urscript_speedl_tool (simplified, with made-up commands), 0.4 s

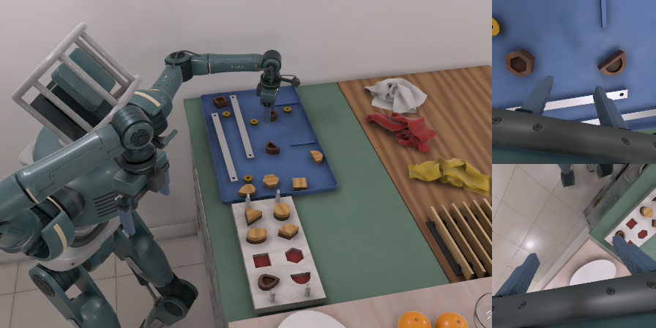R -195 796 728, 0 100 0, 47 0 88, 110. L 86 1135 1482, -1 100 -1, -22 -2 -98, 61. Base. Camera 1239, 0 68 73, 100 0 0

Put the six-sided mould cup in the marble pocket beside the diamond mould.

right: speedl(in_tool([0.000, 0.000, 0.000, 0.00, 0.00, 0.00]), a=5)
right: rq_move(0)
left: speedl(in_tool([-0.037, -0.211, 0.077, 0.00, 0.02, 0.00]), a=5)
left: rq_move(114)
set_base([0.000, 0.000, 0.000])
